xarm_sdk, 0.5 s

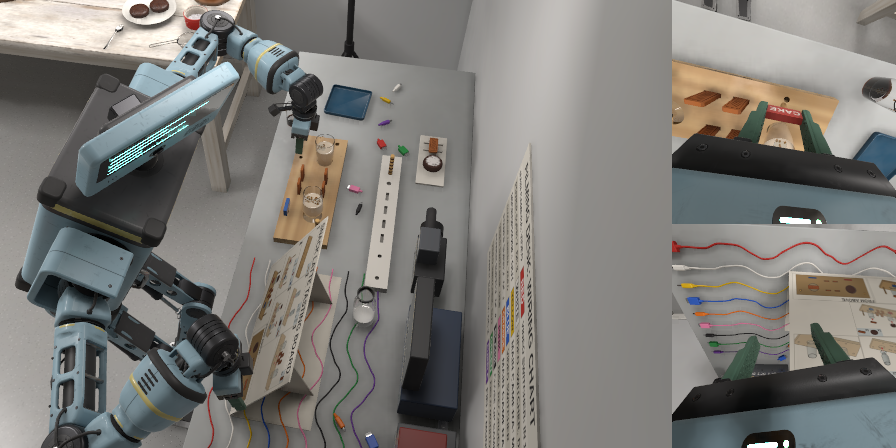R 390 -365 236, 13 2 -99, -25 97 -1, 72. L 363 450 90, -9 0 -100, 0 100 0, 45. Base. Camera 629 -853 1492, -7 59 -80, 99 15 2
right.set_servo_cartesian([389.5, -365.5, 235.6, -179.4, 7.6, -165.3])
right.set_gripper_position(556)
left.set_servo_cartesian([362.6, 449.6, 89.9, -179.9, -5.1, -180.0])
left.set_gripper_position(350)
base.move(0.0, 0.0, 0.0)

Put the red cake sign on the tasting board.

right.set_servo_cartesian([389.9, -365.6, 235.4, -179.3, 7.6, -165.3])
left.set_servo_cartesian([360.8, 455.6, 65.7, -180.0, -5.1, -179.9])
left.set_gripper_position(328)
base.move(0.0, 0.1, 0.0)
